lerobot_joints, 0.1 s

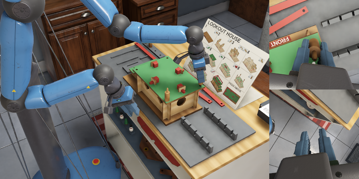R joints -11 -26 132 0 -81 -69, 363 -159 209, 42 9 -90, 90 -19 40, 20. L joints -17 34 63 -4 -85 18, 654 56 202, 21 1 -98, 1 -100 0, 21. Torso joints 833. Base. Camera 430 -1030 1063, -5 76 -65, 100 3 -5
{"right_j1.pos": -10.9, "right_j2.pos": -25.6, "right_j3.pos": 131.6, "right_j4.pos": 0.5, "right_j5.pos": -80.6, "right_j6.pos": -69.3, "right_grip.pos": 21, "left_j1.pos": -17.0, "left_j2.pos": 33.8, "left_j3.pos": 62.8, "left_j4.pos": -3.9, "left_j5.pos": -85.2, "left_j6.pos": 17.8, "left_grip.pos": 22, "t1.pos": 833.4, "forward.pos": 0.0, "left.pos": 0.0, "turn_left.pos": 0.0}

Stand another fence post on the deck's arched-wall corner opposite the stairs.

{"right_j1.pos": -11.0, "right_j2.pos": -25.6, "right_j3.pos": 131.6, "right_j4.pos": 0.4, "right_j5.pos": -80.6, "right_j6.pos": -69.2, "right_grip.pos": 21, "left_j1.pos": -16.9, "left_j2.pos": 33.7, "left_j3.pos": 61.5, "left_j4.pos": -3.9, "left_j5.pos": -83.8, "left_j6.pos": 17.8, "left_grip.pos": 0, "t1.pos": 833.4, "forward.pos": -0.1, "left.pos": 0.0, "turn_left.pos": 0.0}
